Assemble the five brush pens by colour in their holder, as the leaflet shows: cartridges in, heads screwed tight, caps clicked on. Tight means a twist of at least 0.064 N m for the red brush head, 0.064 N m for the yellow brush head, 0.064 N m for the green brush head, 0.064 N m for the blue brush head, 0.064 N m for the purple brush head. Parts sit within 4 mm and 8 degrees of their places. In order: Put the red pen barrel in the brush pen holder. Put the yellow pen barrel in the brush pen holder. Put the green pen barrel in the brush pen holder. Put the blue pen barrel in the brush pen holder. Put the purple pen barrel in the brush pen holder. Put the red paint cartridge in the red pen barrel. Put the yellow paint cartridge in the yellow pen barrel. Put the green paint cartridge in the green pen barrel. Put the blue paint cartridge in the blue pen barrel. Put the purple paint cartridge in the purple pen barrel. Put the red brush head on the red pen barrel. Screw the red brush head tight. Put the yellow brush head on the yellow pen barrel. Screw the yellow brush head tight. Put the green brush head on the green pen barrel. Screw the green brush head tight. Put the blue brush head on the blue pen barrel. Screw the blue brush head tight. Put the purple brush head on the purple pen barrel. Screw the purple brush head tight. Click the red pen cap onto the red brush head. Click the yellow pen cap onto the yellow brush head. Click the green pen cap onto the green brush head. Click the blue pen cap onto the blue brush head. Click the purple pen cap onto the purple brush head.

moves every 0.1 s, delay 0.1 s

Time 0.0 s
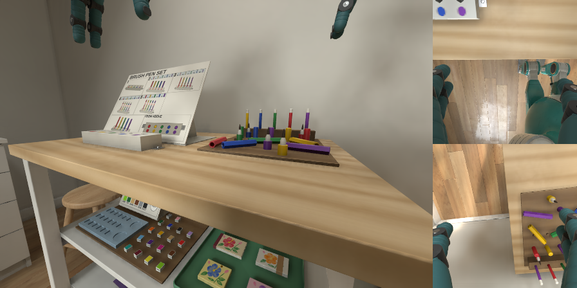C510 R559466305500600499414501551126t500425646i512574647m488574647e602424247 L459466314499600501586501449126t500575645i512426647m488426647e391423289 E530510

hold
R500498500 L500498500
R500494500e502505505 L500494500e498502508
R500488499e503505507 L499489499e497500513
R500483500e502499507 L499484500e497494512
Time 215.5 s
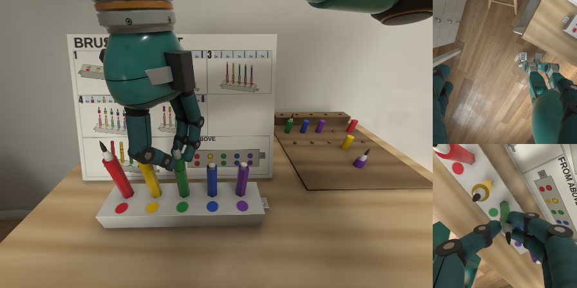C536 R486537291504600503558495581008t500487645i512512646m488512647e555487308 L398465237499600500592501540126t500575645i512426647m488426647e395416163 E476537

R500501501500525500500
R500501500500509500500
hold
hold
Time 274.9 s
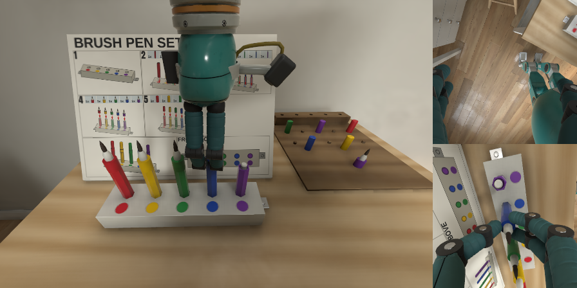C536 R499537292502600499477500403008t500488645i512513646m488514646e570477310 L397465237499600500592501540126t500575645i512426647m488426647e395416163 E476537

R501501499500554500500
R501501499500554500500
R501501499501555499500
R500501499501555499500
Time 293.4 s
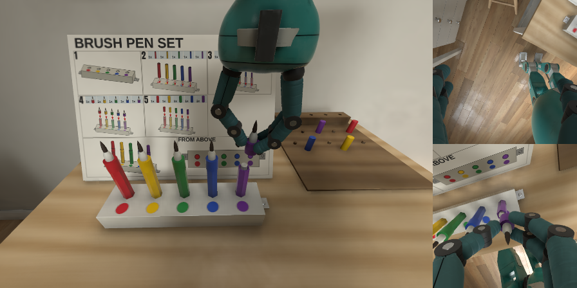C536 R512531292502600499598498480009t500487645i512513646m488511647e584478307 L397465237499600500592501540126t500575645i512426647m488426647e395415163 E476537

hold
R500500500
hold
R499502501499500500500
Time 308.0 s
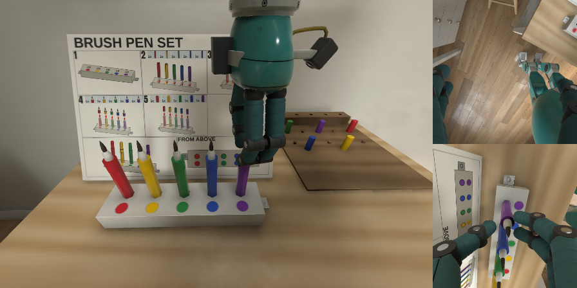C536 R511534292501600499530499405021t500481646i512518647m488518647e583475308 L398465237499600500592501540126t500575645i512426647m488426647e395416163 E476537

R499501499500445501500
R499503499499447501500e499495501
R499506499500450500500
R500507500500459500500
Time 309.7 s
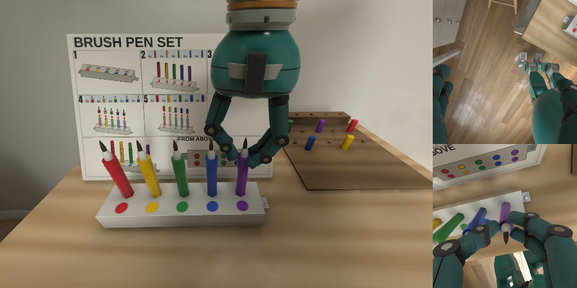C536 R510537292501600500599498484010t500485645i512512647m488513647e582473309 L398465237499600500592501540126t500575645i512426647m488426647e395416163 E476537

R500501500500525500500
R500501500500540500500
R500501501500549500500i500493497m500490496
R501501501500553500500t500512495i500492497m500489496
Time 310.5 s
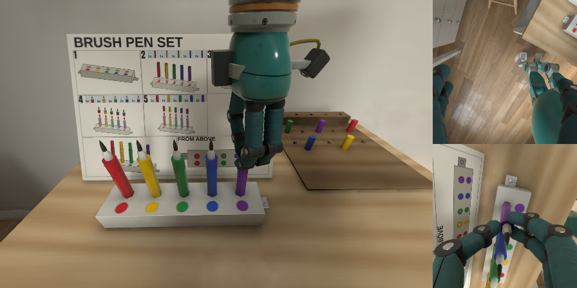C536 R511537292502600499517499402008t500487645i512511646m488513647e583477308 L398465237499600500592501540126t500575645i512426647m488426647e395416163 E476537

R501501500501555500500
R501501500501555500500
R501501500500555500500
R501501500500555500500e501503499
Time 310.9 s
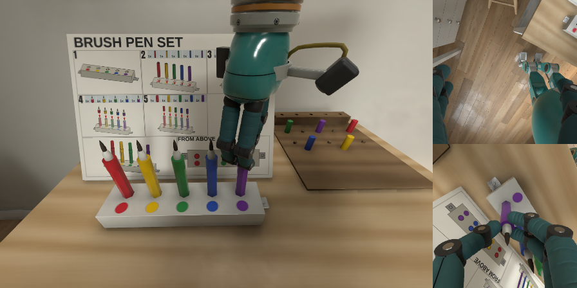C536 R511537292501600500440500420008t500487645i512511646m488513647e584479307 L398465237499600500592501540126t500575645i512426647m488426647e395416163 E476537

R501501499500555499500
R501501499500554499500
R500501499501555499500
R500501499501555500500
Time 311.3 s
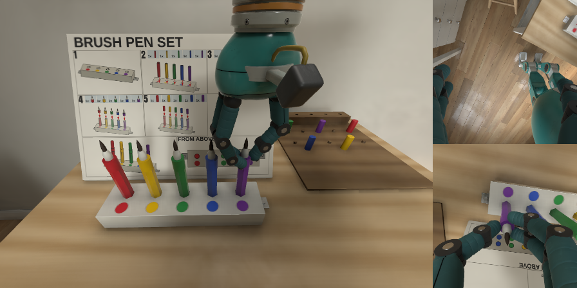C536 R512537292501600499401501488008t500487645i512511646m488513647e584481307 L398465237499600500592501540126t500575645i512426647m488426647e395416163 E476537

R500501499500555500500
R500501499500555500500
R499501499500555499500
R499501499500555499500
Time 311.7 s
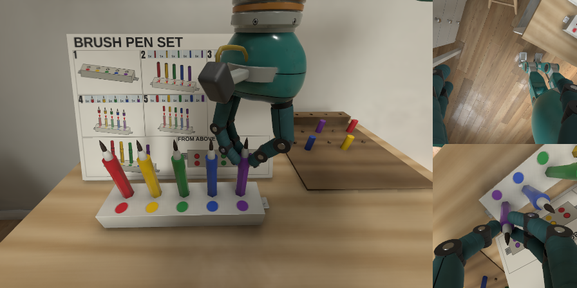C536 R511537291501600499424501564008t500487645i512511646m488513647e584485306 L398465237499600500592501540126t500575645i512426647m488426647e395416163 E476537

R499501500501555500500
R499501500501555500500
R500501500500555499500e499506498
R499501500500555500500e499495501
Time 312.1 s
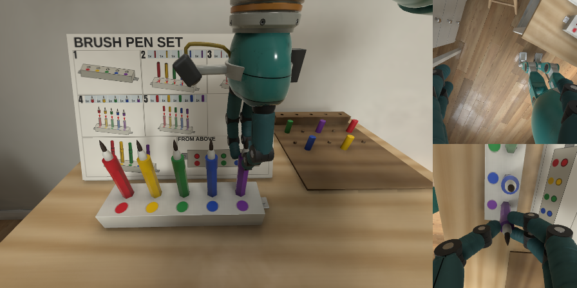C536 R511537291501600499494501600008t500487645i512511646m488513647e583488305 L398465237499600500592501540126t500575645i512426647m488426647e395416163 E476537

R499501500501555500500
R499501500500552500500
R499501500500547500500e499505499
R499501501500534500500
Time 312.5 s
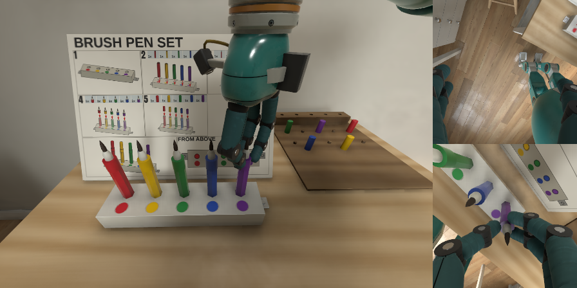C536 R511537291501600499559500580008t500487645i512511646m488513647e583489305 L398465237499600500592501540126t500575645i512426647m488426647e395416163 E476537

R500501500500516500500
R500501500
hold
hold
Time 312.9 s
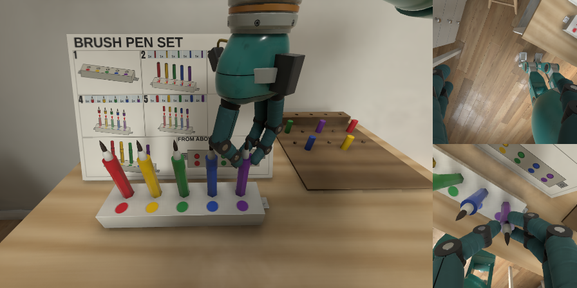C536 R510537291501600499582500558008t500487645i512511646m488513647e583489305 L398465237499600500592501540126t500575645i512426647m488426647e395416163 E476537

R500500500t500508497i500494498m500493497
Rt500499500i500499500m500499500
R500499500t500499500i500501500m500501500
R500499500500497500500t500498500i500503500m500503500
R500497500500483500500t500497500i500504500m500504500
R500494500500467500500t500497500i500504500m500504500
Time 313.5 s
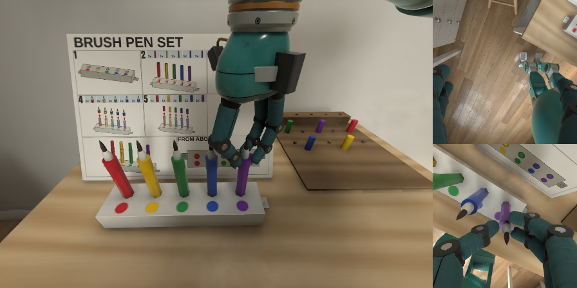C536 R511537291501600499581500558012t500484646i512513647m488514647e583489305 L398465237499600500592501540126t500575645i512426647m488426647e395416163 E476537

R501494499500455500500i500504500m500504500
R501496499499449500500m500502500
R501498500499447500500t500499500
R501499500499446500500
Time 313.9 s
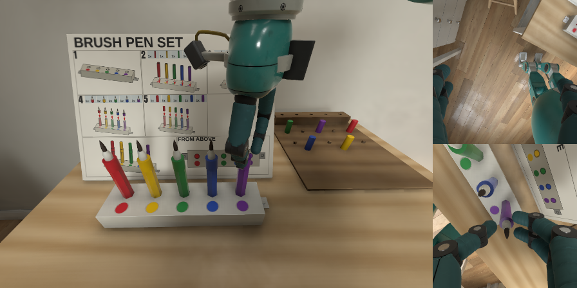C536 R511535291501600499532500595020t500481646i512517647m488519647e583486306 L398465237499600500592501540126t500575645i512426647m488426647e395416163 E476537

R501500500500446501500m500500499
R501500501500446501500
R501500501499446500500
R501500501499446500500
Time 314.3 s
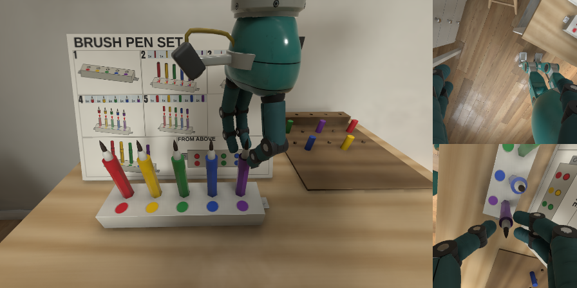C536 R511534291501600500454501589021t500481646i512518647m488518646e583483307 L398465237499600500592501540126t500575645i512426647m488426647e395416163 E476537

R501500501500446500500
R500500500500446500500
R500500501499446500500
R500500501499446500500
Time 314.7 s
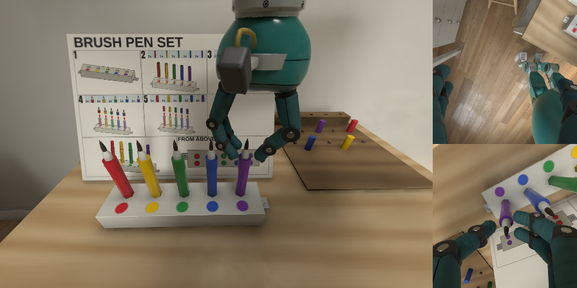C536 R512534292501600500408501539021t500481646i512518647m488519646e584480307 L398465237499600500592501540126t500575645i512426647m488426647e395416163 E476537

R500500501499447501500
R500500501499446501500e500491501
R499500501500446500500
R499500501500445500500
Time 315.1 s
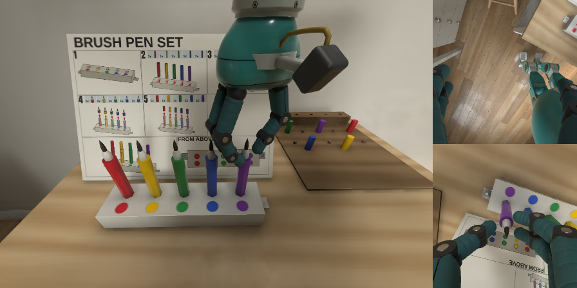C536 R512534292501600499408501461021t500481646i512518647m488519646e584478308 L398465237499600500592501540126t500575645i512426647m488426647e395416163 E476537

R499500501500445500500
R499500501500446501500
R499500500499446500500
R499500500499446500500
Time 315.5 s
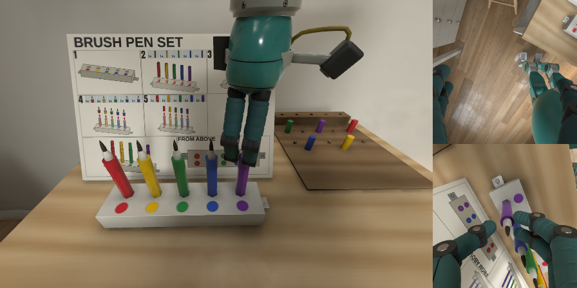C536 R511534292501600500474500403021t500481646i512518647m488519646e584475308 L398465237499600500592501540126t500575645i512426647m488426647e395416163 E476537

R499501500500447500500
R499503499500448501500
R499506499499452500500
R499507500500459500500
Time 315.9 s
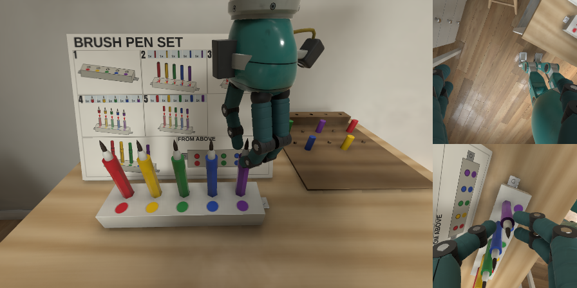C536 R511535292501600500542499409021t500481646i512518647m488519646e583474308 L398465237499600500592501540126t500575645i512426647m488426647e395416163 E476537

R499504500500475500500
hold
hold
hold
